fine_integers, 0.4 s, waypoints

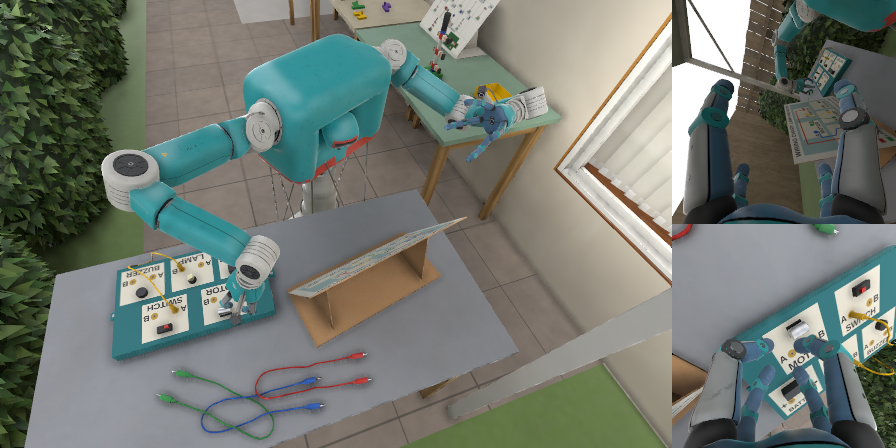R 293 -549 110, -26 -25 -93, -96 16 22, 34, tips 0 -24 123, 23 0 123, 0 23 123, -23 0 123. L 454 89 361, -28 -96 -7, -86 28 -42, 126, tips 0 73 123, 73 0 123, 0 -73 123, -73 0 123. Base. Camera 683 -640 880, -40 44 -80, 71 70 3
29331,-54868,10959,18254,-20857,268,3366,0,-2382,12349,2335,0,12335,0,2323,12268,-2342,0,12349,45439,8911,36077,7521,-16501,12855,12610,0,7273,12311,7281,0,12308,0,-7281,12307,-7281,0,12307,0,0,0

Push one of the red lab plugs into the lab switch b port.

32665,-54057,9928,10639,-26967,-3379,3359,0,-2361,12341,2255,0,12335,0,2247,12332,-2333,0,12353,45450,8900,36069,7514,-16504,12856,12610,0,7274,12311,7282,0,12307,0,-7282,12307,-7282,0,12307,35,0,0
